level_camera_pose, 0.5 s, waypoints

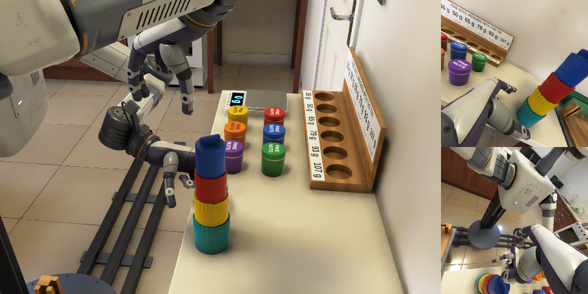R -86 280 573, 0 100 0, -82 0 57, 74, tips 15 2 124, 24 91 126, 6 91 126, -10 40 66, -21 39 59. L -44 519 642, 35 45 -82, -92 0 -40, 90, tips 15 7 124, 23 -96 127, 6 -101 126, -10 -40 66, -22 -39 59. Base. Camera 582, 0 54 84, 100 0 0
R479570393500600500418500557074t500500500i500500500m500500500r500500500l500500500 L489630410535545418408500460090t500500500i500500500m500500500r500500500l500500500 B500500500

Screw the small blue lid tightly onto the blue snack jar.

L487626415535545418408500461091i500496498r500499500l501500499
